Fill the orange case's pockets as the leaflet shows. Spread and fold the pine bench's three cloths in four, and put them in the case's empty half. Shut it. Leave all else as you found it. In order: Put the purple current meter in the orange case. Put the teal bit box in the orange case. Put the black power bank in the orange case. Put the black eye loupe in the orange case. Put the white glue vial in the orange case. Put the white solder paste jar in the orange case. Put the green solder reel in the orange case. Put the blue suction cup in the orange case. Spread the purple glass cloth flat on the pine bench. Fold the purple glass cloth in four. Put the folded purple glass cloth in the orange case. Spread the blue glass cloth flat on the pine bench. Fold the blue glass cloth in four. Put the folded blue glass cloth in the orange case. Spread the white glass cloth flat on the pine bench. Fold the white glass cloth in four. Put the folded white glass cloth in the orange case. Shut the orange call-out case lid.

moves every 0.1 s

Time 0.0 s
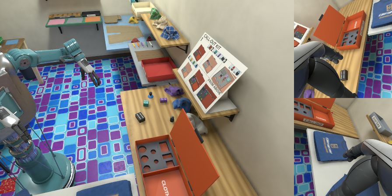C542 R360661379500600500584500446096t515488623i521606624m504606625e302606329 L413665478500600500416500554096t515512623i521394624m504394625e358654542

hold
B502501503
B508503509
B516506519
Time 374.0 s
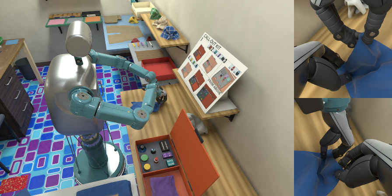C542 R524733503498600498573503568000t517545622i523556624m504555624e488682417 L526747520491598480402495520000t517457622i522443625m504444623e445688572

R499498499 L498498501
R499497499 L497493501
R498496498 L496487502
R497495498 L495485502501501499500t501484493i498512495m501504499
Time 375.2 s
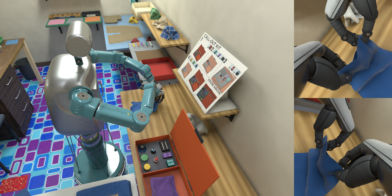C542 R520728501496600502573501568000t517545622i523556624m504555624e488681412 L516733523494599486404498530000t516458623i521443625m504443624e440683583

R496498498 L491490501501503499500m501503500
R497498499501500500500 L494493501501502499500
L497496500i499508497m500503499
L498499500500501500500
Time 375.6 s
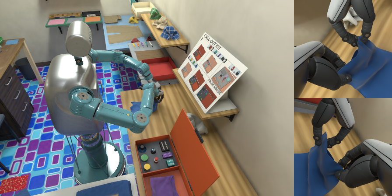C542 R519728501496600503573501568000t517545622i523556624m504555624e488681411 L514731523495599487405500532000t516458623i521443625m504443625e438682585

R500500500 L499500500
hold
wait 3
R498499500e501497498 L498499500
R494499499501500499500e501498496 L495498500501501499500
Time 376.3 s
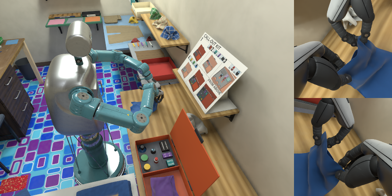C542 R518727501496600503573501568000t517545622i523556624m504555624e488681411 L514731523495599487405499533000t516458623i520443625m504443624e438681585

R489498498501500498500 L491497499501501498500
R484497497501500498500 L486496498501501497500
R480496497502500498500 L482494498501502497500
R477496496502500497500 L480494498501502496500
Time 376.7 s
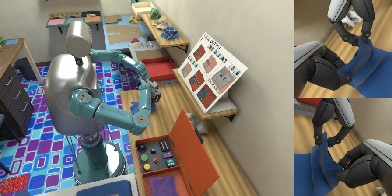C542 R512726500499600506573497568000t517545622i523556624m504555624e488682408 L508729523499599489406503534000t516458623i520443625m504443624e434682588

R476497496502500497500 L479495497501502496500
R476499496502500497500 L479498497501502496500e487498510
R476501497502500497500 L479500498501502496500
R475504497502500497500 L479502498501502496500
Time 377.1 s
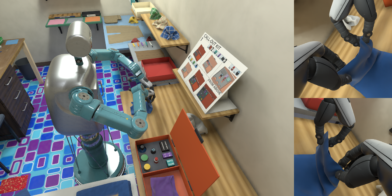C542 R502726499504600509573491568000t517545622i523556624m504555624e486685404 L500728522505599490407508537000t516458623i520443625m504443624e429681592

R476506497502500497500 L478504497502503496500
R477508497502500497500e494510496 L479507497502503496500
R478509497502500496500e494510497 L480509498501502496500
R478510497502500496500e492512498 L481509498501502495500
